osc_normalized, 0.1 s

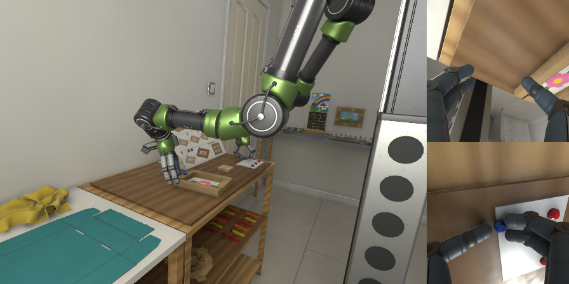R 531 -477 794, -26 -1 -97, -97 -4 26, 14, tips 0 -16 128, 12 16 130, -12 16 130. L 488 194 894, -26 -16 -95, 51 -86 0, 66, tips 0 42 146, 12 -41 147, -12 -41 147. Base. Camera -34 796 1195, 52 -83 -22, -84 -54 6

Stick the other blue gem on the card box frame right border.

[0.000, 0.000, 0.000, 0.000, 0.000, 0.000, 0.85, 0.000, 0.016, 0.002, 0.000, -0.015, 0.003, 0.000, -0.014, 0.003, 0.000, 0.000, 0.000, 0.000, 0.000, 0.000, -0.05, 0.000, 0.000, 0.000, 0.000, 0.000, 0.000, 0.000, 0.000, 0.000, 0.000, 0.000, 0.000]
